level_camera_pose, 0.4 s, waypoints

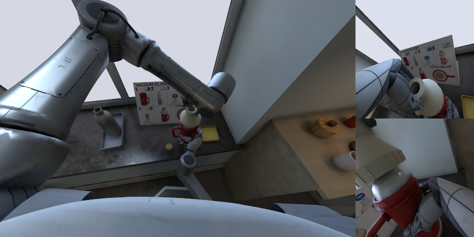R 69 671 385, -35 44 83, 92 1 38, 94, tips 9 -6 133, 26 105 136, 8 104 136, -10 102 133. L 67 467 393, 0 100 0, 71 0 -70, 35, tips 13 -15 134, 16 -84 135, 7 -48 68, -11 -47 60. Base. Head 3 54. Camera 770, 0 81 58, 100 0 0
R517668346465544583592501538094t500500500i500500500m500500500r500500500 L517617348500600500571500430035t500500500i500500500m500500500r500500500 B500500500 E500500

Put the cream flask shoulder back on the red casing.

R517668346465544583592500538080t485540499i500488502m499484499r500496500 L517619348500600500571500429020t501473495i503526494r500501500
